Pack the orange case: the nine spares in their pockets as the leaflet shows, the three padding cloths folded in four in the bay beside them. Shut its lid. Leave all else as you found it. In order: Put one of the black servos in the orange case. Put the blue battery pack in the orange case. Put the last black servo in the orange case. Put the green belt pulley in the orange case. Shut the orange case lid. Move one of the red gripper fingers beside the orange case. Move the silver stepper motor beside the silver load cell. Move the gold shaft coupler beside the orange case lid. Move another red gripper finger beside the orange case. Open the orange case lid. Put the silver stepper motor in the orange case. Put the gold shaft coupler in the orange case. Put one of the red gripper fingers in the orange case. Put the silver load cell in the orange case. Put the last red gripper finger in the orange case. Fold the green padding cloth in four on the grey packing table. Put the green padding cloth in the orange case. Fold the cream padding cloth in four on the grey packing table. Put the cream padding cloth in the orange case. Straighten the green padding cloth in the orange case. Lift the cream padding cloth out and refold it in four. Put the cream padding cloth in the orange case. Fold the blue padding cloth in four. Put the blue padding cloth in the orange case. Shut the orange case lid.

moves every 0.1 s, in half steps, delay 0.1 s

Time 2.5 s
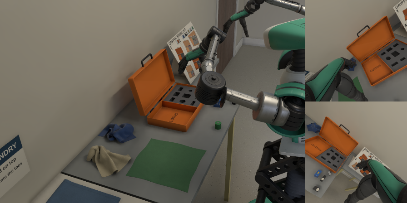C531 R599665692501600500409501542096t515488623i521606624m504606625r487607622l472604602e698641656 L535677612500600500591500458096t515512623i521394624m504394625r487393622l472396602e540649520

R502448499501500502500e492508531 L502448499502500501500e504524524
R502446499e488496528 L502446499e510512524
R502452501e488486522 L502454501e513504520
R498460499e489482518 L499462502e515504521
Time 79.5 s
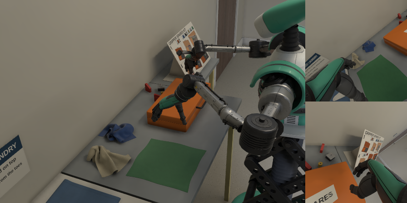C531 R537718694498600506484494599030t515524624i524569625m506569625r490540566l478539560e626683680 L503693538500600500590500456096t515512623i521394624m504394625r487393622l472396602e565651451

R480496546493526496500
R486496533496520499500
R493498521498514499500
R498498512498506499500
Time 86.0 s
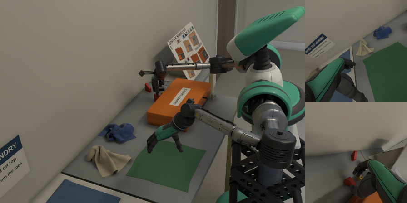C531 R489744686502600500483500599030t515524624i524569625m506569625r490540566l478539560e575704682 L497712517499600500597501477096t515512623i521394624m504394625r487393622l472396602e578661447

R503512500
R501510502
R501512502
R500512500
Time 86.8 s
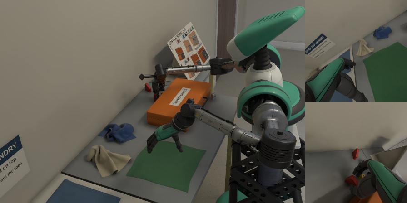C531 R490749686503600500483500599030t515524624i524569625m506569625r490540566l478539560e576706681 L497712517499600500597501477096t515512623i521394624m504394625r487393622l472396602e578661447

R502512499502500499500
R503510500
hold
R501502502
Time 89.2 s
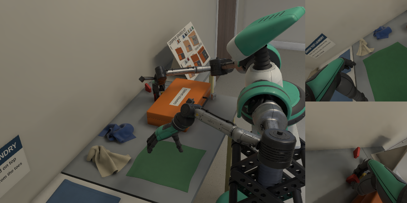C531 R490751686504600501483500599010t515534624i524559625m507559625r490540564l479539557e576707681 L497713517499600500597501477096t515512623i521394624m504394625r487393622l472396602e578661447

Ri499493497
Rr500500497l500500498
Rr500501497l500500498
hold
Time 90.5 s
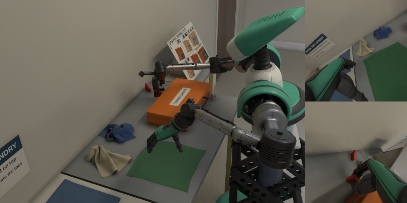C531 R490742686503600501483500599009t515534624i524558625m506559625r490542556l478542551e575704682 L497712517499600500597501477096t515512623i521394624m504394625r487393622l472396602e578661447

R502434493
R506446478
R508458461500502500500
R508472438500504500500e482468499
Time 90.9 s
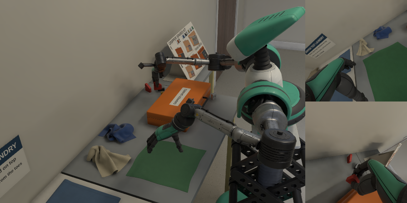C531 R491730683504600501483500599009t515534624i524558625m506559625r490542556l478542551e573700682 L497712517499600500597501477096t515512623i521394624m504394625r487393622l472396602e578661447

R509484420502506499500e478434507
R514494411502508499500e472416506
R518500408499508498500e469422496
R518502405499508498500e465428484
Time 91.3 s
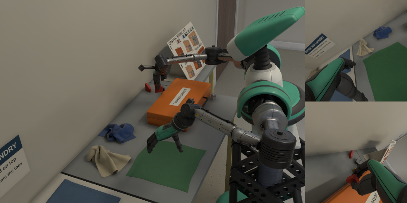C531 R493727667503600502487498599009t515534624i524558625m506559625r490542556l478542551e569690683 L497713517499600500597501477096t515512623i521394624m504394625r487393622l472396602e578661447

R518500405499508498500e462436474
R517500404500508497500e458442465
R515500405500508497500e456448456
R515502405500508497500e457454450
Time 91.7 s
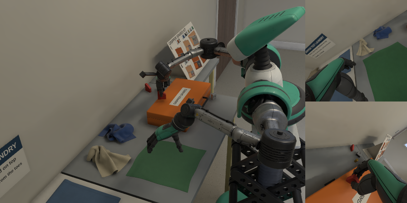C531 R496727648504600503493498600009t515534624i524558625m506559625r490542556l478542551e561677678 L497713517499600500597501477096t515512623i521394624m504394625r487393622l472396602e578661447

R515500405500508500500e459460446
R517500404499506498500e459468441
R517500404499506498500e461472436
R515498405499508498500e465468431
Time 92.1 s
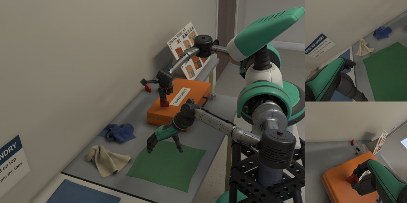C531 R499727629504600503498497600009t515534624i524558625m506559625r490542556l478542551e553669667 L497712517499600500597501477096t515512623i521394624m504394625r487393622l472396602e578661447

R515502405500508500500e467464424
R515498405500506500500e473454420
R518500405500506497500e477454411
R516504412500508497500e484456411
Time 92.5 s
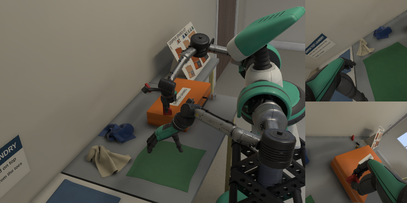C531 R502727610504600503503497600009t515534624i524558625m506559625r490542556l478542551e546662652 L497713517499600500597501477096t515512623i521394624m504394625r487393622l472396602e578661447

R513514425e491462416
R510528444500504500500e492486433
R506540462e493508458
R504558479e487542480
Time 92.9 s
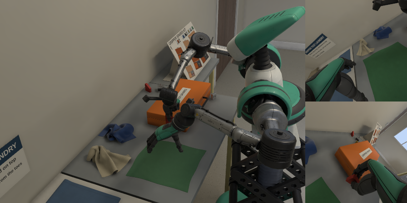C531 R504731596505600504507496600009t515534624i524558625m506559625r490542556l478542551e543654635 L497712517499600500597501477096t515512623i521394624m504394625r487393622l472396602e578661447

R500562493e488550494
R500566500e489562506
R498558501498502501500e492552503
R500544500e496540501
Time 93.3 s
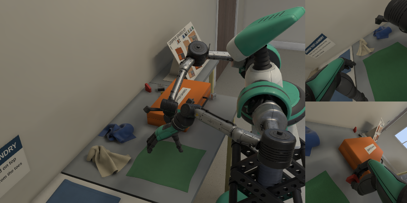C531 R504744594506600504507496600009t515534624i524558625m506559625r490542556l478542551e541664633 L497713517499600500597501477096t515512623i521394624m504394625r487393622l472396602e578661447

R500530500e497528500
R502516499e498518501
Re498510501
hold
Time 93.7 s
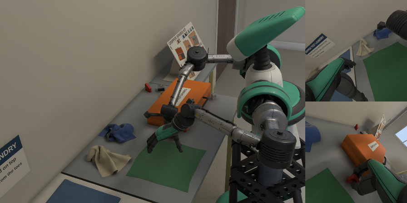C531 R504749594505600503508496600009t515534624i524558625m506559625r490542556l478542551e540671633 L497713517499600500597501477096t515512623i521394624m504394625r487393622l472396602e578661447

hold
R500500500
hold
R500504500
R498506501
R498508501
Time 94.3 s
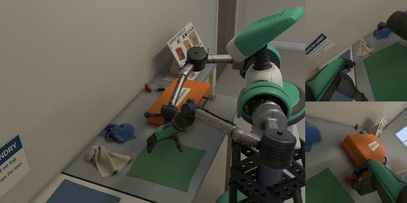C531 R504750594505600503508497600009t515534624i524558625m506559625r490542556l478542551e540671633 L497712517499600500597501477096t515512623i521394624m504394625r487393622l472396602e578661447

R498508501
R500508500e499516498
R500498500e500500500
hold
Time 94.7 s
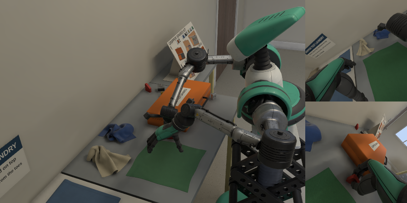C531 R504751594505600503508496600009t515534624i524558625m506559625r490542556l478542551e540672633 L497712517499600500597501477096t515512623i521394624m504394625r487393622l472396602e578661447

R500500500
hold
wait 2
Rt502511497i499495499m500495498
R500500500502500499500t501504499i499498499m500498499
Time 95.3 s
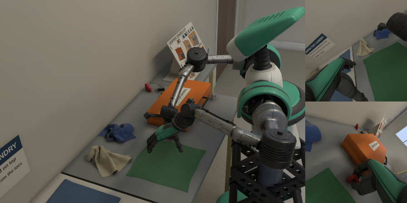C531 R504751594505600503508497600009t515534624i524558625m506559625r490542556l478542551e540672633 L497712517499600500597501477096t515512623i521394624m504394625r487393622l472396602e578661447

Rt500499500i500501500m500501500
Rt500499500m500501500
Rt500498500i500502500m500502500
Rt500498500i500502500m500502500
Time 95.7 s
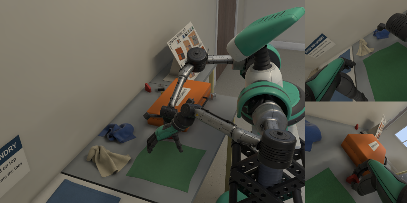C531 R504751594506600504508496600012t515533624i524560625m506560625r490542556l478542551e540672633 L497712517499600500597501477096t515512623i521394624m504394625r487393622l472396602e578661447

Rt500495500i500505500m500506500r500500501l500500501
Rt500493500i500508500m500508500r500500503l500498503
Rr500499503l501497504
Rr500498507l501499504
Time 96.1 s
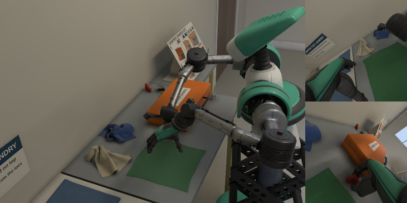C531 R504751594506600504508496600022t515528624i524565625m506565625r490542557l478542552e540672633 L497713517499600500597501477096t515512623i521394624m504394625r487393622l472396602e578661447

Rr500500504l501498503
Rr500499503l501498503
Rr500500502l501499503
hold
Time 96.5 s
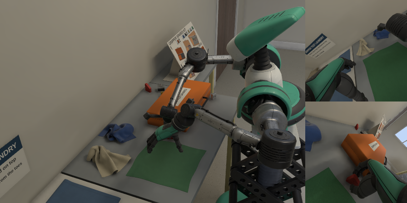C531 R504751594506600504508496600029t515525624i524569625m506569625r490540563l479538557e540672633 L497712517499600500597501477096t515512623i521394624m504394625r487393622l472396602e578661447

Rr500500502
Rr500500502l500500501
Rl500500501
hold
R500496500
R500488500i500501500
R501476502
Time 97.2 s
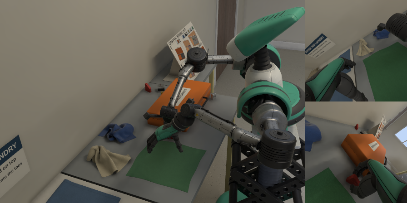C531 R504751594506600504508496600029t515525624i524569625m506569625r490541566l479539559e540672633 L497713517499600500597501477096t515512623i521394624m504394625r487393622l472396602e578661447

R503462500
R502448499
R501436502e505452504
R500434507500496500500t500494500i500505500m500506500e509438505
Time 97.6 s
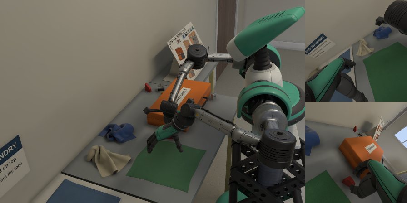C531 R504742594506600504508496600030t515525624i524570625m506569625r490541566l479539559e541668634 L497713517499600500597501477096t515512623i521394624m504394625r487393622l472396602e578661447

R499440518500492500500t500488500i500511500m500512500e513444520
R498454534500486500500t500487500i500512500m500513500e515462539
R497468555499478498500m500508500e518468557
R495480575499470498500
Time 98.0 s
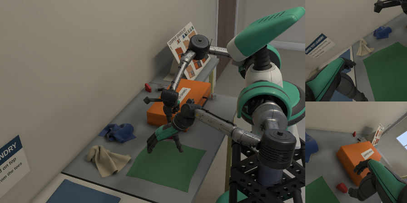C531 R504731599505600504501496600052t515513624i524580625m506581625r490541566l479539559e543658638 L497712517499600500597501477096t515512623i521394624m504394625r487393622l472396602e578661447

R494494588499466498500
R494498593498464501500
R493498596498462501500e548482592
R494498598500460500500e556480589
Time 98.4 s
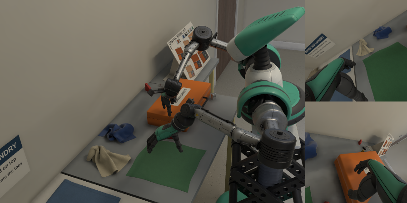C531 R503730616504600503477498597056t515511624i524582625m506582625r490541566l479539559e549653654 L497713517499600500597501477096t515512623i521394624m504394625r487393622l472396602e578661447

R494498598500460500500e560488585
R493498596498462501500e567494584
R493500596498462501500e573502582
R493498596498462501500e577504574
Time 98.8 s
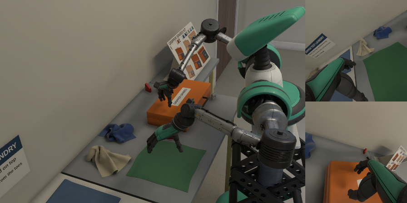C531 R501730636504600503451499587056t515511624i524582625m506582625r490541566l479539559e561651672 L497712517499600500597501477096t515512623i521394624m504394625r487393622l472396602e578661447

R493498596498462501500e582522573
R493498596498462501500e586542573
R494500598500462500500
R494498598500460500500e591548556
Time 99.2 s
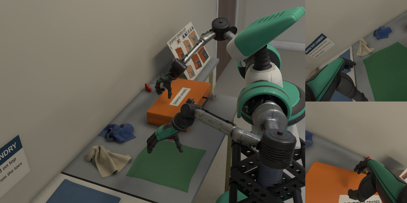C531 R500730655503600502429500571056t515511624i524582625m506582625r490541566l479539559e578655687 L497713517499600500597501477096t515512623i521394624m504394625r487393622l472396602e578661447

R494498598498460501500
R493500599498462501500
R492498597498462501500
R493500596498462501500
